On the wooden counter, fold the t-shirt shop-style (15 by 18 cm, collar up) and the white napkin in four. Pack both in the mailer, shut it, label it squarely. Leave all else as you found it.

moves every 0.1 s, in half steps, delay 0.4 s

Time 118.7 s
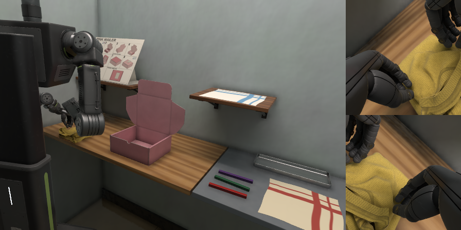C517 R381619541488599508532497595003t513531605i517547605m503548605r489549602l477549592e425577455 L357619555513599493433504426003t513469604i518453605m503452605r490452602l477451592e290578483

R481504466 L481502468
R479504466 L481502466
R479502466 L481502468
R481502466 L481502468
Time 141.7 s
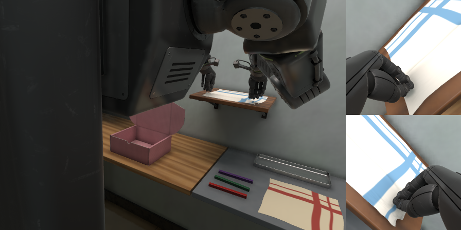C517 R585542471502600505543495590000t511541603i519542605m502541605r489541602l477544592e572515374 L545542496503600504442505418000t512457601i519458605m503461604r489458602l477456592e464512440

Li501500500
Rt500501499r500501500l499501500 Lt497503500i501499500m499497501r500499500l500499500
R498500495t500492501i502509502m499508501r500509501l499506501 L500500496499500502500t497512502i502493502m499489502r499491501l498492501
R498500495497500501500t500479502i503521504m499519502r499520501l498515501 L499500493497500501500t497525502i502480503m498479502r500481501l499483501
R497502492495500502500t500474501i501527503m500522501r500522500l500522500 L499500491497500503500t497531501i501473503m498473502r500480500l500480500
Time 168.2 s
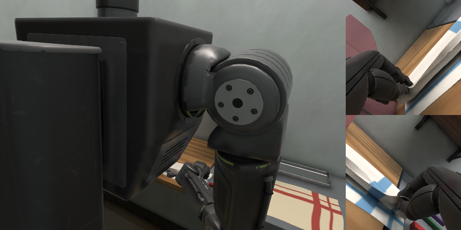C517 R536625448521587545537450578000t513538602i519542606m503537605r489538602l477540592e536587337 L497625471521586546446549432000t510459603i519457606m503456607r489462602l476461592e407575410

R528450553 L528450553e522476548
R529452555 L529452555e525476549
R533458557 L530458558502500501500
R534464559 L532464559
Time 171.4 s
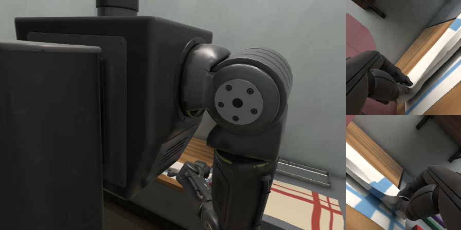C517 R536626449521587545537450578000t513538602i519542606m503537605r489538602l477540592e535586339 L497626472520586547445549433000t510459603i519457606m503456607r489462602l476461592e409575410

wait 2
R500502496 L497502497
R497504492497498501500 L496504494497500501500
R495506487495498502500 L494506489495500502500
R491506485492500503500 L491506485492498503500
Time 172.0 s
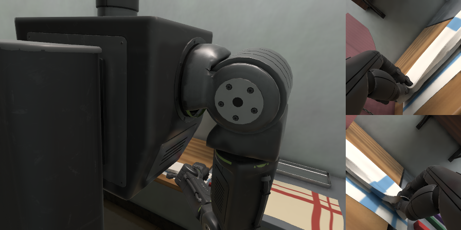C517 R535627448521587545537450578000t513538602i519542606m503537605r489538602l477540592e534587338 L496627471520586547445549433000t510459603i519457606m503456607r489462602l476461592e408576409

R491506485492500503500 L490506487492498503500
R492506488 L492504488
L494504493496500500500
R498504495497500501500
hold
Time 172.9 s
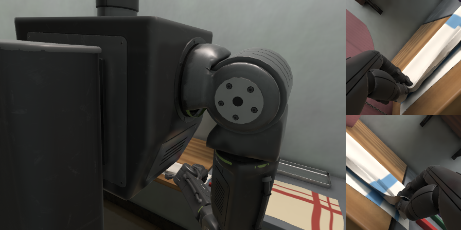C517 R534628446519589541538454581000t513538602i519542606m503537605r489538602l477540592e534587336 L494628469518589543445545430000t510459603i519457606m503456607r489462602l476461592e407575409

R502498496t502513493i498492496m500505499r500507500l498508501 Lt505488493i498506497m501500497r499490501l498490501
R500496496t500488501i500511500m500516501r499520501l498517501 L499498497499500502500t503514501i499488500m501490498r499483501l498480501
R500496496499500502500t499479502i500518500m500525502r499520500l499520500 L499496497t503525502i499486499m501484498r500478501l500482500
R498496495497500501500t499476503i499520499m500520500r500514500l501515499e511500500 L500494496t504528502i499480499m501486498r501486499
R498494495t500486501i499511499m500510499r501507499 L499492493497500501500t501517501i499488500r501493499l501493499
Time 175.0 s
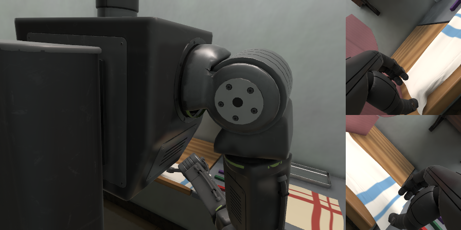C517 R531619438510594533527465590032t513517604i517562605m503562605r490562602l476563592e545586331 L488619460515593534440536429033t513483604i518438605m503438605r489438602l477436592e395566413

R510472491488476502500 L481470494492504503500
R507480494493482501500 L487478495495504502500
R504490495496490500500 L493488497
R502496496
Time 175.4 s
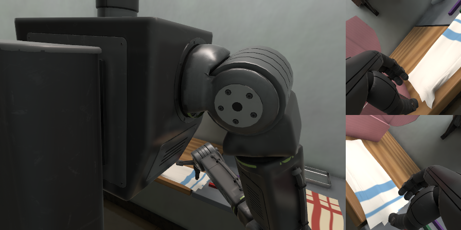C517 R533612436503597526511474596032t513517604i517562605m503562605r490562602l476563592e557582332 L483611458514595527436529429033t513483604i518438605m503438605r489438602l477436592e390558417

hold
hold
hold
hold
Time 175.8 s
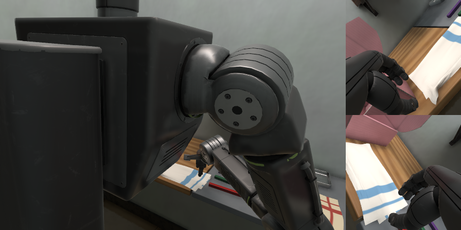C517 R534609434500598521501479598032t513517604i517562605m503562605r490562602l476563592e564578334 L481607457513596523434526429033t513483604i518438605m503438605r489438602l477436592e387553419

R501502498 L502500496 B500501500
R503502497 L502500494
R505502493 L505502493 B501503500
R506500492 L506502492 B501504500
R508500490 L508502490 B501505500
R508500490 L509502489 B501505500
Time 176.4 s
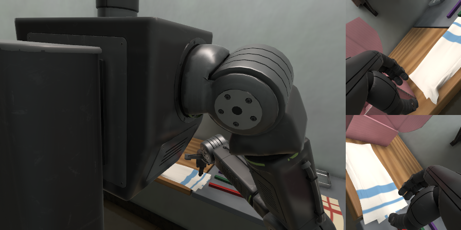C517 R534608434500598521500479598032t513517604i517562605m503562605r490562602l476563592e564577334 L481607458513596523434526429033t513483604i518438605m503438605r489438602l477436592e387553419

R512502486 L512500486 B502506500
R515502485 L514500486 B502507500
R516502483 L515502485 B502508500
R516502483 L516502483 B502509500
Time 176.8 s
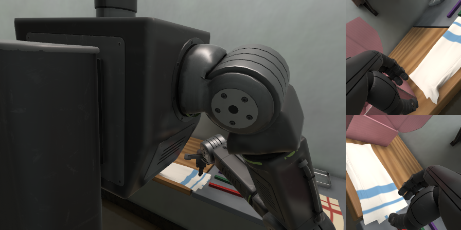C517 R534608435500598521500479598032t513517604i517562605m503562605r490562602l476563592e564577334 L480607458513597523434526429033t513483604i518438605m503438605r489438602l477436592e386554420

R517502479 L517502479 B503510500
R519502480 L519500480 B503511500
R522502479 L522502479 B503512500
R522502477 L522500477e519516501 B503512500
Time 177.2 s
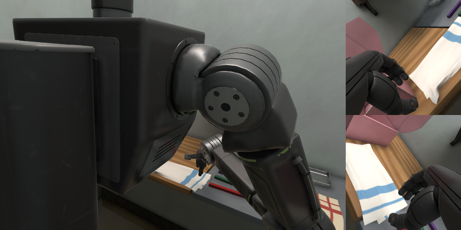C517 R534608435500598521500479598032t513517604i517562605m503562605r490562602l476563592e564577334 L480607458513597523434526429033t513483604i518438605m503438605r489438602l477436592e385555421

R523500475 L524502473 B503512501
R527500472e524482473 L526500474 B503513501
R527502470e527482472 L527502472 B503514500
R527502470e525480471 L527500472 B504515500
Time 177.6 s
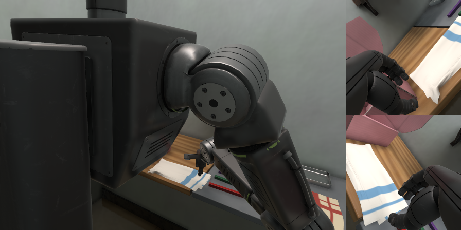C517 R534608435500598521500479598032t513517604i517562605m503562605r490562602l476563592e562576334 L480607458513596523434526429033t513483604i518438605m503438605r489438602l477436592e384558424

R527502470 L527502470 B504515500
R530502469 L530500469 B504516500
R533502468 L533502468 B504516500
R531500467 L533502468 B504516500
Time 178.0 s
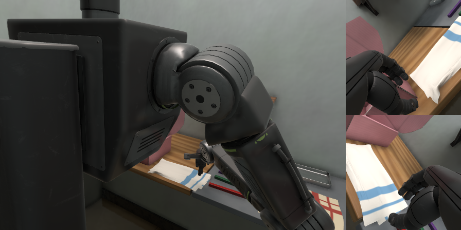C517 R533608435500598521500479598032t513517604i517562605m503562605r490562602l476563592e562573333 L480607458513596523434526429033t513483604i518438605m503438605r489438602l477436592e383561427

R531502467 L533502466 B504517500
R533502466 L533502466 B504517500
R533502466 L531500465 B504518501
R533500466 L533500466 B504517501
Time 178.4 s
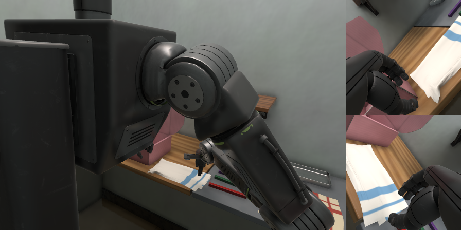C517 R533608435500598521500479598032t513517604i517562605m503562605r490562602l476563592e561570333 L480607458513596523434526429033t513483604i518438605m503438605r489438602l477436592e383565431

R534502464 L534500464 B505518500
R534502464 L534502464 B505518500
R536502465 L536502465 B505518500
R534502464 L534502464e538522492 B504518500
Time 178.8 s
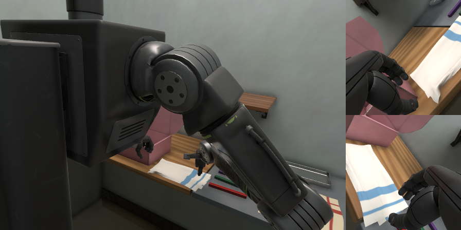C517 R533608435500598521500479598032t513517604i517562605m503562605r490562602l476563592e559567333 L480607458513596523434526429033t513483604i518438605m503438605r489438602l477436592e382570434

R535500462 L535502462e538520492 B504518500
R535500462 L534500464e539520490 B504518500
R534502464 L534502464 B505517501
R533502466 L534502464 B505517500
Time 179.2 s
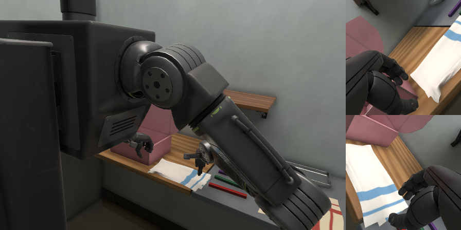C517 R533608435500598521500479598032t513517604i517562605m503562605r490562602l476563592e557562332 L480607459513596523434526429033t513483604i518438605m503438605r489438602l477436592e382574437

R535502467 L533502466 B504517500
R533502466 L533502466 B504517500
R531502465 L531500467 B504517501
R531500467500502500500 L531500467 B504517500
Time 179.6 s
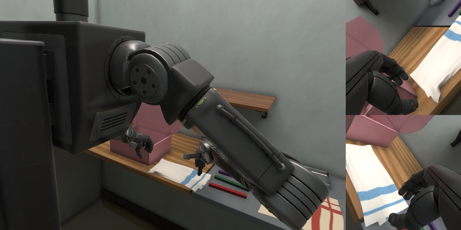C517 R533608435500598521500479598032t513517604i517562605m503562605r490562602l476563592e554557332 L480607458513596523434526429033t513483604i518438605m503438605r489438602l477436592e383577440

R530502469 L530502469 B504516500
R530500469 L530502469 B504515500
R530502469 L530502469 B504514501
R527502470 L529500471 B503514500
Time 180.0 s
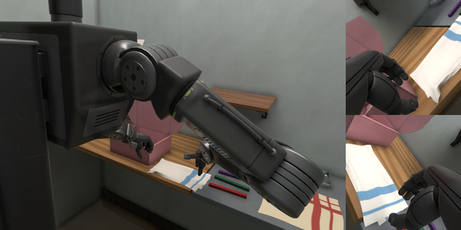C517 R533608435500598521500479598032t513517604i517562605m503562605r490562602l476563592e552551333 L480607458513596523434526429033t513483604i518438605m503438605r489438602l477436592e384580442

R527502472 L527500472e532506491 B503514500
R524500473 L524502473e529506492 B503514500
R523500475 L523502475 B504513500
R522502477 L522502477 B503511500
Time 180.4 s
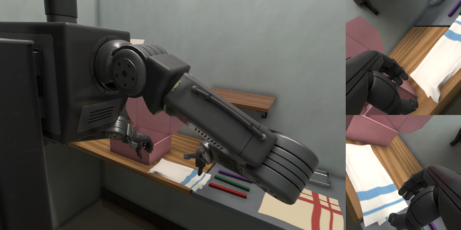C517 R533608435499598521500479598032t513517604i517562605m503562605r490562602l476563592e549546334 L480607458513596523434526429033t513483604i518438605m503438605r489438602l477436592e384583444

R522502479 L522502479 B503510500
R520502478 L520500478 B502510500
R517500479 L517500479 B502510500
R516500483 L516500483e518506482 B502509500
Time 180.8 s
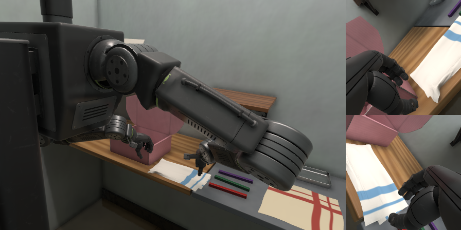C517 R533608435500598521500479598032t513517604i517562605m503562605r490562602l476563592e546541336 L480607458513596523434526429033t513483604i518438605m503438605r489438602l477436592e385584446

R513502484 L513502484e515506480 B502508501
R514502486 L514502486e513506479 B502507500
R512502487 L512502487500502500500e511506483 B502506500
R509500489 L509500489e511504485 B502505500
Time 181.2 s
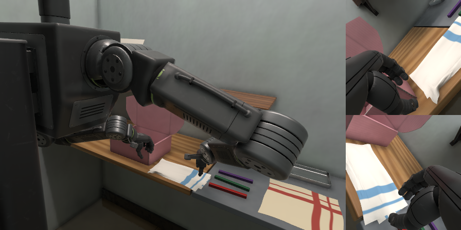C517 R534608434499598521500479598032t513517604i517562605m503562605r490562602l476563592e544537337 L480607458513596523434526429033t513483604i518438605m503438605r489438602l477436592e386585447

R506502492 L508502490 B501504500
R505502493 B500503500
R503502493 L502502494
B500501500
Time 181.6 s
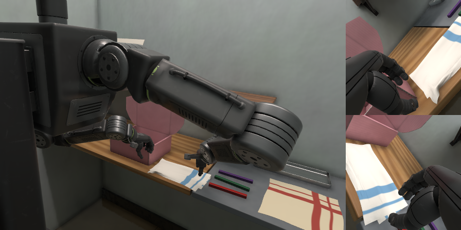C517 R534608434499598521500479598032t513517604i517562605m503562605r490562602l476563592e542534338 L480607458513597523434526429033t513483604i518438605m503438605r489438602l477436592e386586446

hold
L501502498
hold
R500500500
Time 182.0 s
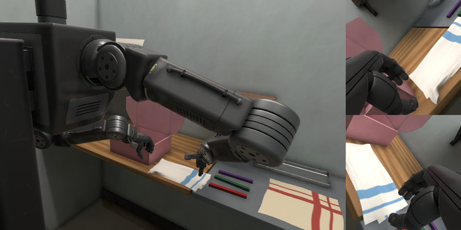C517 R534608434499598521500479598032t513517604i517562605m503562605r490562602l476563592e541533339 L480607457513597523434526430033t513483604i518438605m503438605r489438602l477436592e386586445

hold
hold
hold
R498504504498494499500t500497500i500502500m500502500r500503500l501503500
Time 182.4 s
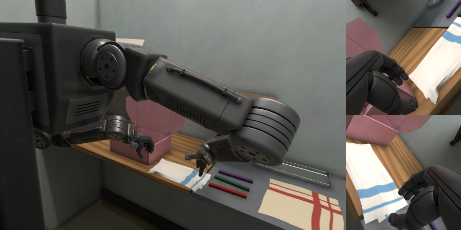C517 R534608434499598521500479598032t513517604i517562605m503562605r490562602l476563592e541532339 L481607457513597523434525430033t513483604i518438605m503438605r489438602l477436592e386586445

R499504508498486499500
R500506515498478499500l500502500
R502508520496472498500
R504510523494468500500
R505512526494464498500
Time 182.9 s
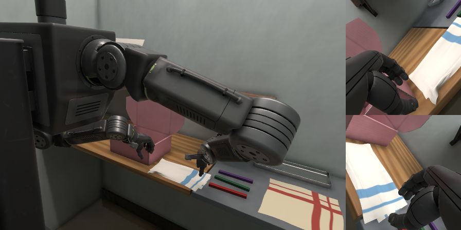C517 R534608434499598521500479598033t513517604i517562605m503563605r490562602l477564592e541532339 L481607457513597523434525430033t513483604i518438605m503438605r489438602l477436592e386586445

R504514528494458498500
R502514531494454498500
R500516532494452498500
R498516532494452498500
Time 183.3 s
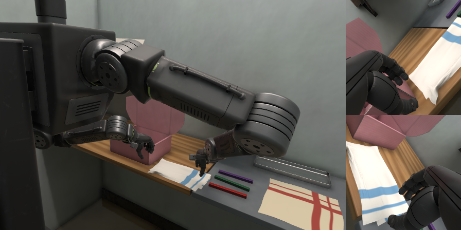C517 R534610437497598519487481597037t513514604i517564605m503564605r490565602l477566592e544531344 L481607457513597523434526430033t513483604i518438605m503438605r489438602l477436592e386586445

R499518530494452498500
R499518528495454496500e500532554
R498518525493456495500
R497518523493460495500
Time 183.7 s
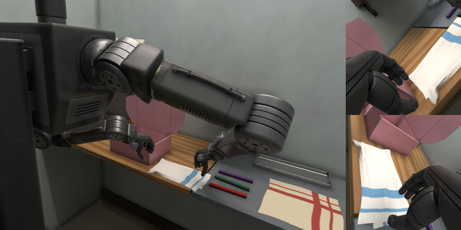C517 R535612441495599514465485593037t513514604i517564605m503564605r490565602l477566592e546533351 L481607457513597523434526430033t513483604i518438605m503438605r489438602l477436592e386586445

R499520519494462493500
R498524516494462493500
R498526514492462493500
R498528514492464493500
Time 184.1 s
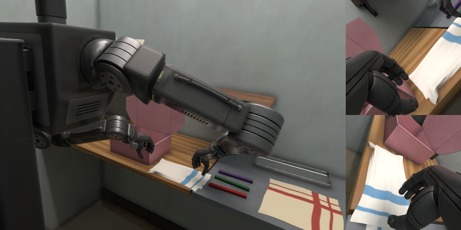C517 R535615445494599509443489582037t513514604i517564605m503564605r490565602l477566592e546539359 L481607457513597523434526430033t513483604i518438605m503438605r489438602l477436592e386586445

R497530512493466491500
R498530510495468491500
R497528507496474494500
R498528506498480495500
